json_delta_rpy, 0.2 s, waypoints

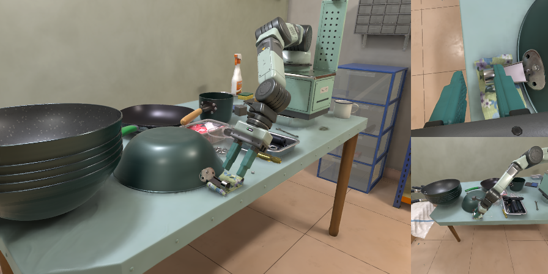R 724 233 767, 61 -5 -79, 6 -99 11, 36. Camera 1301 689 1110, -67 -66 -33, -70 71 2

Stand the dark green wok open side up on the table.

{"arm": {"position": {"x": 5.1, "y": -5.8, "z": -2.0}}}
